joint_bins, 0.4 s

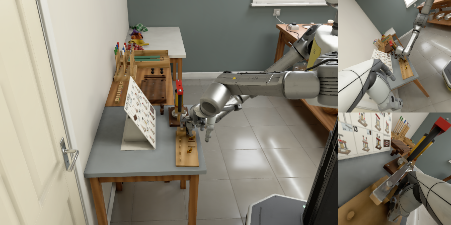R joints 45 -1 -59 43 6 -86 117, 681 -58 14, 0 0 -100, 50 -87 0, 11, tips 17 32 122, 18 71 124, 7 47 80, -11 44 71. L joints 87 104 -98 119 127 -42 -46, 500 426 373, 0 -1 -100, -50 86 -1, 34, tips 13 -16 134, 16 -86 136, 7 -47 80, -11 -43 71. Torso joints 853. Base. Camera 344 1339 1007, 27 -82 -51, -95 -31 0

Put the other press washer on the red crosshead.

128 128 128 127 128 129 128 4 129 133 128 129 123 127 128 128 128 128 128 128 128 128 128 128 128 128 128 84 128 128 128 128 128 128 128 128 128 128 128 128 128 128 128 128
